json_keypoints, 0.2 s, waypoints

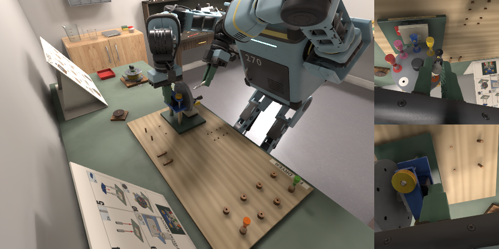R 587 -37 135, 0 0 -100, 100 1 0, 0. L 432 -6 170, 56 14 -82, 15 95 27, 14. Base. Camera 856 522 522, -41 -65 -64, -83 55 -3
{"right": {"points": [586.4, -37.6, 255.0, 577.0, -37.5, 135.0, 597.0, -37.3, 135.1]}, "left": {"points": [365.2, -22.9, 268.1, 434.8, 10.8, 174.7, 429.4, -21.9, 165.3]}, "base": [0.0, 0.0, 0.000]}

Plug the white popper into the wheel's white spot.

{"right": {"points": [586.0, -37.7, 255.2, 576.5, -37.6, 135.1, 596.5, -37.4, 135.2]}, "left": {"points": [347.9, -61.2, 262.5, 424.9, -42.5, 171.8, 423.7, -62.7, 169.0]}, "base": [0.2, 0.0, 0.000]}
